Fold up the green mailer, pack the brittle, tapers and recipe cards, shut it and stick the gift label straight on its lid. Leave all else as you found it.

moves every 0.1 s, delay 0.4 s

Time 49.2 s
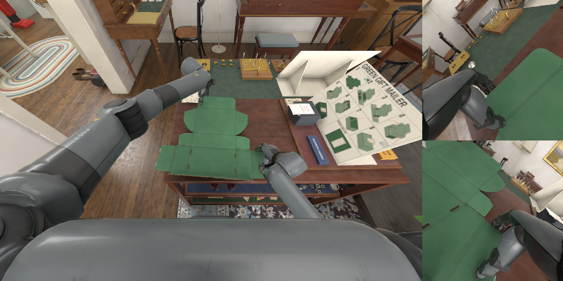C558 R563662326494600502500498600095t517491622i529602625m506602624r482602621e593610216 L492642404496598482476481405063t517493624i527414625m506414625r484413621e449574310 E500558

Rt500505501 L500471485
Rm500496501 L499472484499504500500
L497473483499510500500i500501500
L494474482500514500500t500498500m500501500r500504500
Rm500496501 L492476482502516499500t500494500i500502500m500502500r500501500
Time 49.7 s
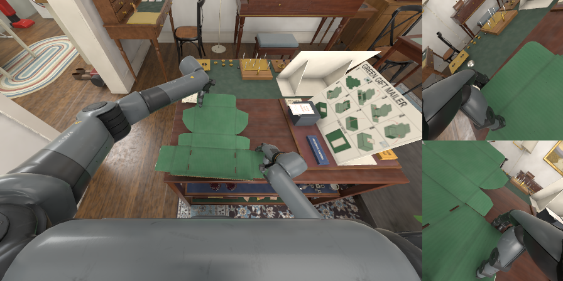C558 R563662326494600502500498600094t517491623i529602624m506603624r482602621e594610216 L492632395495598480476480405063t517493624i527413625m506414625r484413621e433573309 E500558

L492478482503517499500t501488500i500505500m500504500r500505500
L492479482502517499500t501482498i499509499m500505499
L493481481502517498500t501484498i499509500m500504499
L494483480502517497500t499505500i500502500m500502500
Rm500496501 L494484479502517497500t499506501i500500501m500500501r500504500e477489489
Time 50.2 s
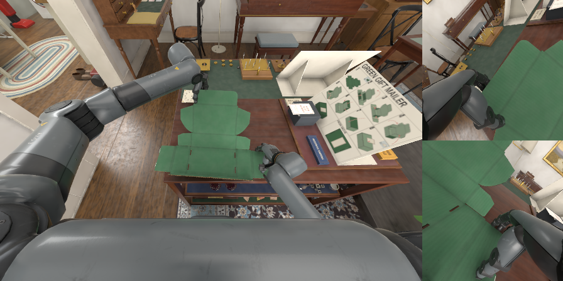C558 R563662327494600502500498600094t517491622i529602624m506602624r482602621e594610216 L488619385492598485456483412058t517489624i527414625m506415625r484416621e421570306 E500558

Rt500506501 L494485479502517498500t499509501i500501500m500503500r500503500
L494487477502516497500t500501500i500501500m500505500r500505500
L495489476502516497500t500499500i500502500m500501500r500505500
Rm500495501 L495491475501517497500t501491499i500505499m500501500
Rt499505501 L497492475501517497500t501482497i499510498m500502499
